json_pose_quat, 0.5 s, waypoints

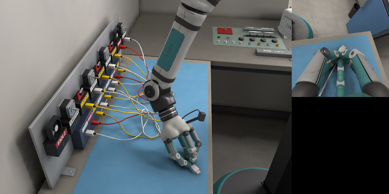R 514 160 18, -32 64 -69, 95 23 -22, 5, tips 0 -11 144, 7 -2 142, 7 9 144, -4 8 142, -9 -5 144. Camera 723 708 688, -10 -80 -59, -99 14 -1
{"arm": {"position": [0.514, 0.160, 0.018], "rotation": [0.360, -0.601, -0.697, -0.151], "gripper": 0.005, "thumb": [0.000, -0.011, 0.144], "index": [0.007, -0.002, 0.142], "middle": [0.007, 0.009, 0.144], "ring": [-0.004, 0.008, 0.142], "little": [-0.009, -0.005, 0.144]}}

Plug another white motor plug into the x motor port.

{"arm": {"position": [0.516, 0.159, 0.041], "rotation": [0.360, -0.597, -0.701, -0.150], "gripper": 0.006, "thumb": [0.000, -0.010, 0.144], "middle": [0.005, 0.007, 0.143], "ring": [-0.005, 0.007, 0.142], "little": [-0.007, -0.002, 0.142]}}
